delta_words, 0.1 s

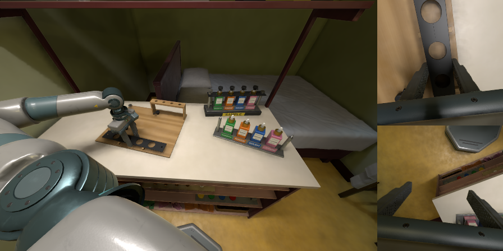R 450 296 79, 0 100 0, -83 0 56, 128. L -298 528 431, 0 100 0, -27 0 -96, 53. Base. Head 34 44. Camera 555, 0 70 72, 100 0 0

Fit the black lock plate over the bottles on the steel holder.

R right 0 L right 21 up 45 away 1 tipaway 0 close 10 B500500500
